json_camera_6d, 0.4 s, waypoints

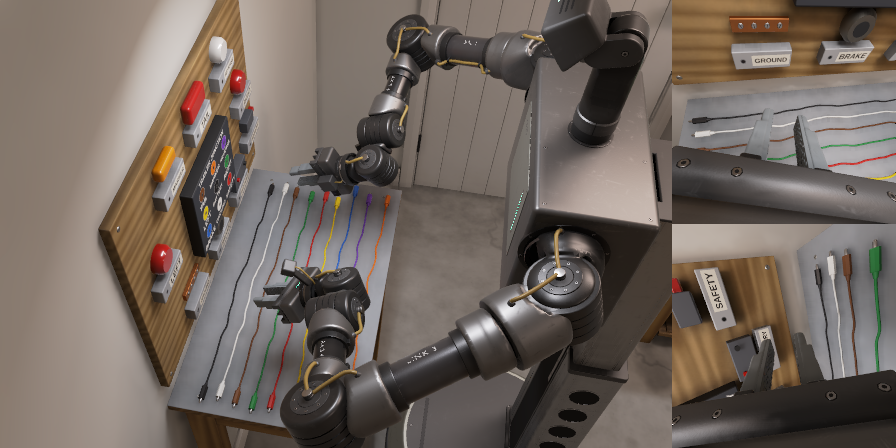R -83 -109 1611, -81 6 58, 49 61 62, 25. L -140 143 1402, -76 9 64, 47 -61 64, 25. Base. Camera 2198, 1 -63 -78
{"right": {"position": [-0.083, -0.109, 1.611], "rotation": [0.316, -0.790, 0.526, 0.494, 0.610, 0.620], "gripper": 0.025}, "left": {"position": [-0.140, 0.143, 1.402], "rotation": [-0.452, -0.785, -0.423, 0.467, -0.612, 0.638], "gripper": 0.025}, "base": [0.000, 0.000, 0.000]}

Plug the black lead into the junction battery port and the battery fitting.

{"right": {"position": [-0.086, -0.094, 1.648], "rotation": [0.269, -0.928, 0.256, 0.730, 0.370, 0.575], "gripper": 0.025}, "left": {"position": [-0.156, 0.198, 1.415], "rotation": [-0.562, -0.548, -0.619, 0.013, -0.754, 0.656], "gripper": 0.025}, "base": [0.000, 0.000, 0.000]}
